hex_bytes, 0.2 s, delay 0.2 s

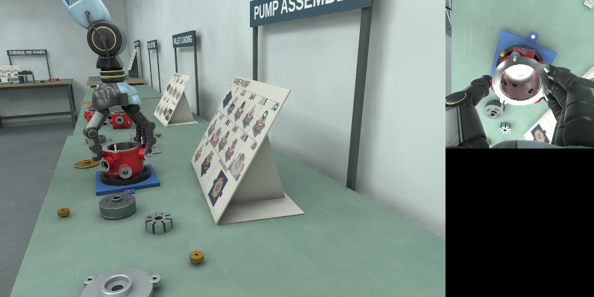R -276 243 851, 1 100 1, 79 -2 62, 105, tips 0 -68 176, 30 55 178, 0 60 178, -30 60 178. Base. Camera 338, -1 28 96, 100 2 0

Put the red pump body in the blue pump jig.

80880182D80080080067B80078E80E80084280380083D80C80083480B800800800
